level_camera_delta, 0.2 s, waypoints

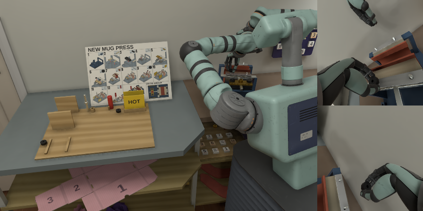R 427 477 1306, 0 100 0, -38 0 92, 17, tips 13 23 104, 18 54 105, 4 53 105. L 353 545 1163, -1 100 0, 36 1 -93, 18, tips 13 -23 105, 18 -54 105, 4 -53 105. Base. Camera 688, -2 54 84, 100 3 0

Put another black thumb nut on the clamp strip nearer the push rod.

R500500500500500500485t501512497i499492497m500497499 L500503500500518500485t501488497i499509497m500504498 B500500500
